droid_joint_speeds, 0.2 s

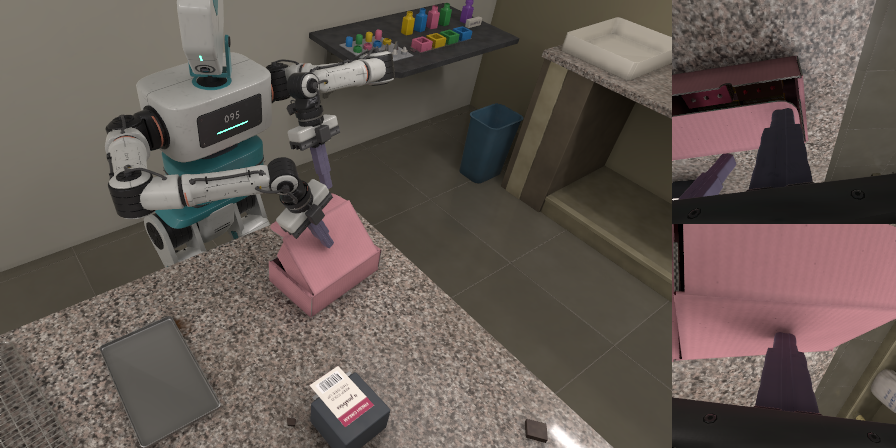R joints 102 28 -92 85 107 -69 56, 538 -16 151, 14 42 -90, -6 91 42, 0. L joints 111 32 -82 120 93 -97 87, 417 94 202, 37 0 -93, 1 100 1, 0. Torso joints 331. Base. Camera 1174 -690 1044, -50 55 -67, 70 71 6

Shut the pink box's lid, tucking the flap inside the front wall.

[-0.01, 0.00, 0.00, 0.01, -0.01, 0.01, 0.01, 1.00, -0.02, -0.73, -0.04, -0.68, 0.18, -0.02, 0.09, 1.00, 0.001, 0.000, 0.000, 0.00]
